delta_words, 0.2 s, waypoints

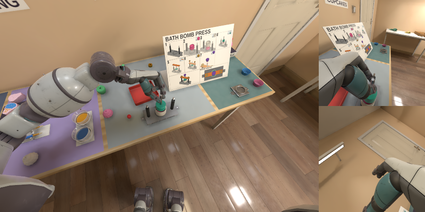R 465 -64 301, -73 -5 68, 68 -20 71, 119, tips 21 -14 152, 30 130 154, 6 130 155. L 3 437 312, 47 79 -40, -64 0 -77, 0, tips 21 -46 153, 24 -72 155, 9 -55 79. Base. Head 4 59. Camera 591, 0 85 52, 100 0 0

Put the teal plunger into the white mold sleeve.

R right 0 tipaway 0 L down 6 away 2 tipright 1t503488496i502513495m500500500 B500500500
